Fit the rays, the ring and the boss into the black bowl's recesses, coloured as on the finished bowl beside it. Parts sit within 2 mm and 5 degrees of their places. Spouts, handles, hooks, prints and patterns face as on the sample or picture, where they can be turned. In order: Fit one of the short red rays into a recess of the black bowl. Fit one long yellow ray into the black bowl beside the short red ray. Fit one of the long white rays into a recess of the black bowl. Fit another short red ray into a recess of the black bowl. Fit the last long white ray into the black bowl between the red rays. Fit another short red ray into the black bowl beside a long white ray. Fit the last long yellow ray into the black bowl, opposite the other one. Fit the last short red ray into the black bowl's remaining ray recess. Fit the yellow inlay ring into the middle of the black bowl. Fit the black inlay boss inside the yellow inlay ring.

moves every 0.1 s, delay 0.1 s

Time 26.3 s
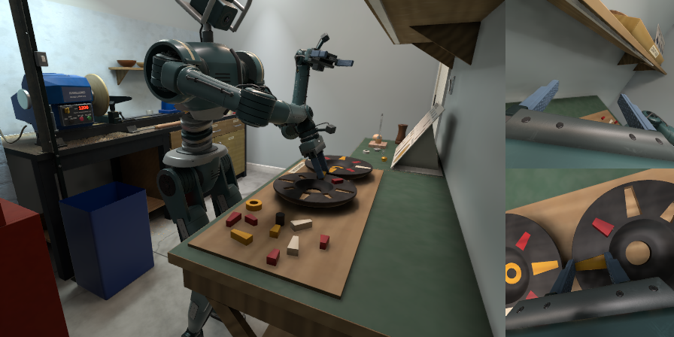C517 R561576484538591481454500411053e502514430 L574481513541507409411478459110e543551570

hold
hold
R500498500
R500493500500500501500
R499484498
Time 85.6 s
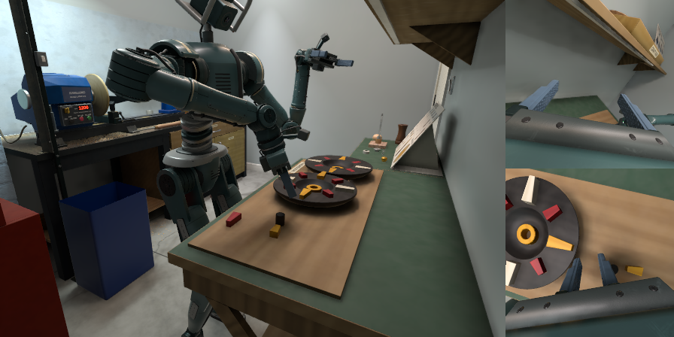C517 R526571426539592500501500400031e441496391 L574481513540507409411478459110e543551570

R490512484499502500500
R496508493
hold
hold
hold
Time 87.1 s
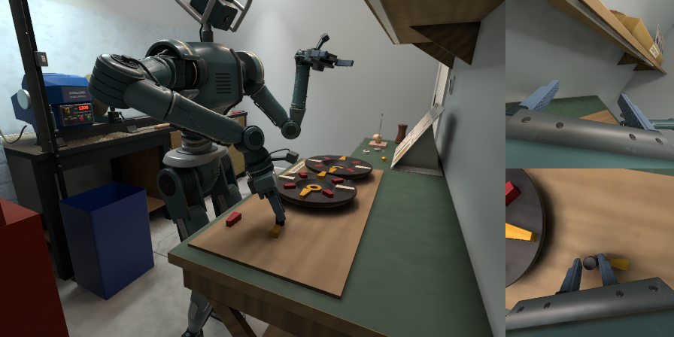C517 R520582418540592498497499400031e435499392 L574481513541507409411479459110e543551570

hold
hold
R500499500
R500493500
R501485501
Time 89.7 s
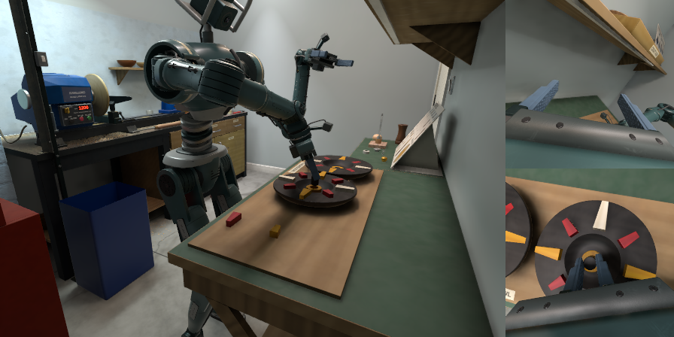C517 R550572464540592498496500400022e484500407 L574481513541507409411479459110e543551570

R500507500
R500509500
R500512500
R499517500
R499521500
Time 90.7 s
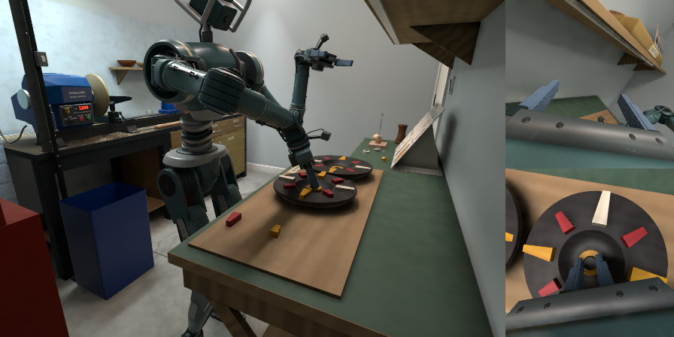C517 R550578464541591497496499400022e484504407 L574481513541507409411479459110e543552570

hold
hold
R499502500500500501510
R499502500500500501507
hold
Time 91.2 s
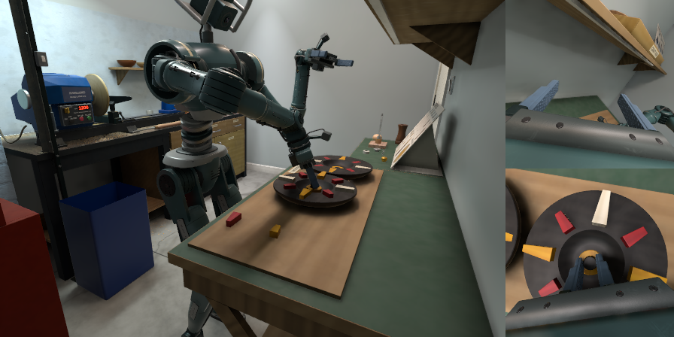C517 R550578463539592497496499400027e485504407 L574481513541507409411478459110e543551570

hold
R500497500
R500490500e500492499
R498478500e498486497
R494468501501500499500e494482494
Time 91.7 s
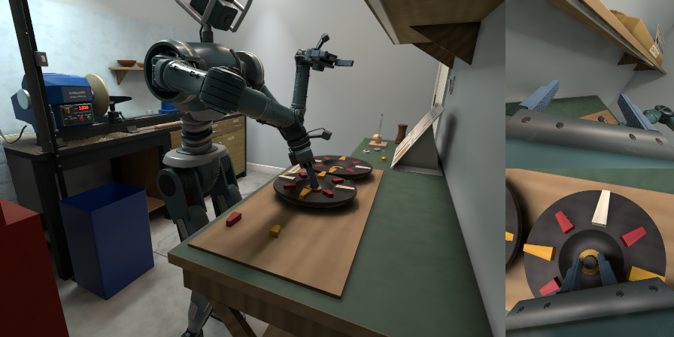C517 R550577464539592498496499400029e485503407 L574481513541508409411478459110e543551570

R487462502e490477491
R479458502500501499500
R473459502500501499540
R470463503501501499500
R475475502
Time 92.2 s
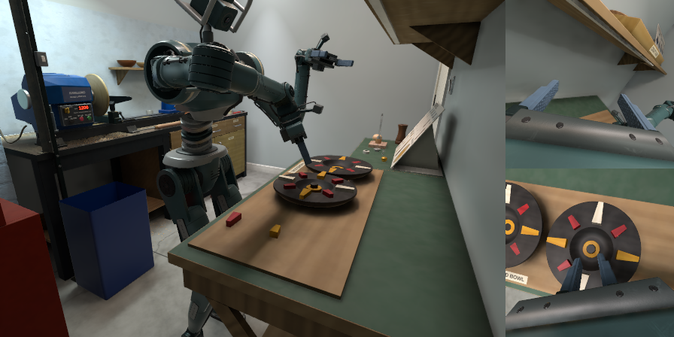C517 R541557464541591498495500400032e478492403 L574481513541507409411478459110e543551570

R483492501500500499500
R491502501
hold
hold
hold
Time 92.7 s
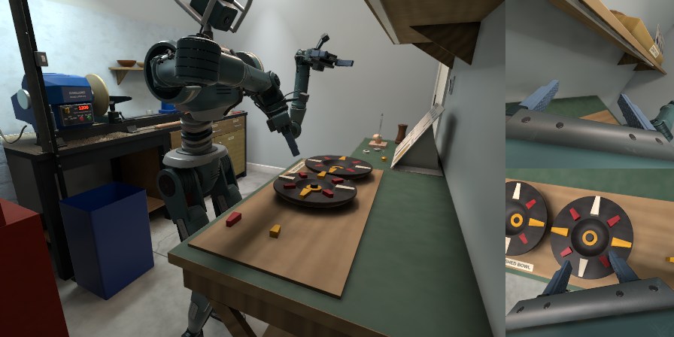C517 R533551464542591498495500400069e473489400 L574481513541507409411478459110e543551570

hold
hold
hold
hold
hold
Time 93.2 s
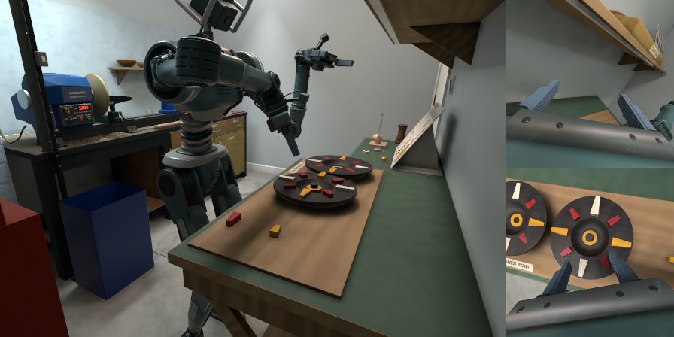C517 R533551464542591498495500400069e473489400 L574481513541507409411479459110e543551570

hold
hold
hold
hold
hold
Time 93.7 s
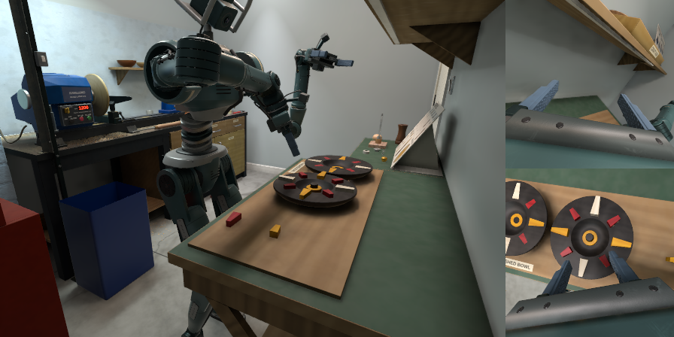C517 R533551464542591498495500400069e473489400 L574481513541507409411479459110e543551570

done
